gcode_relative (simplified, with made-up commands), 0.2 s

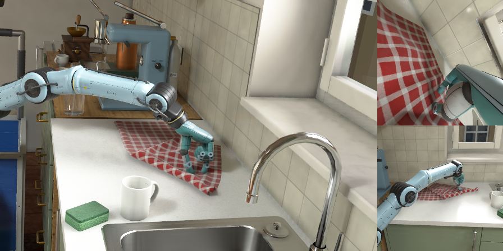R 814 810 18, 34 5 -94, -15 99 0, 14, tips 18 33 147, 18 78 149, 8 52 89, -12 48 78, -26 47 71. Camera 2249 284 711, -89 30 -34, 28 95 11

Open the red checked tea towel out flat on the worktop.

G91 G1 X0.0 Y0.0 Z0.0 A0.0 B0.0 C0.0 S0.9
M100 (thumb) 1.0 9.1 -2.0
M100 (index) 2.1 -8.4 -2.0
M100 (middle) 0.9 0.0 -3.7
M100 (ring) 0.1 0.0 -4.7
M100 (little) -0.1 0.0 -3.3
